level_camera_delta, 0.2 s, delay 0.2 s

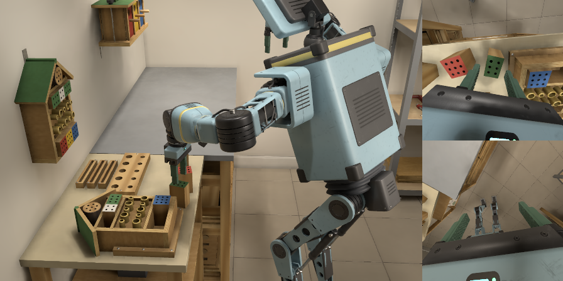R 274 490 1859, 0 100 0, 72 0 69, 110. L -117 769 1270, 0 100 -1, -37 -1 -93, 55. Base. Camera 1665, -1 45 89, 100 1 0

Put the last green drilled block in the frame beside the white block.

R500500500 L499520498
